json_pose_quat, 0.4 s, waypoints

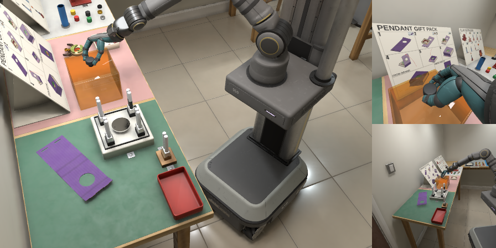R 522 -422 145, 64 12 -76, 18 -98 0, 27, tips 13 18 105, 18 58 106, 3 58 106. Base. Camera 1042 553 1008, -47 -46 -75, -71 71 1
{"arm": {"position": [0.522, -0.422, 0.145], "rotation": [0.033, -0.933, -0.085, -0.348], "gripper": 0.027, "thumb": [0.013, 0.018, 0.105], "index": [0.018, 0.058, 0.106], "middle": [0.003, 0.058, 0.106]}, "base": [0.000, 0.000, 0.000]}

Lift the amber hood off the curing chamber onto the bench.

{"arm": {"position": [0.507, -0.421, 0.160], "rotation": [0.051, -0.928, -0.131, -0.345], "gripper": 0.040, "thumb": [0.013, 0.010, 0.105], "index": [0.018, 0.067, 0.106], "middle": [0.003, 0.068, 0.106]}}
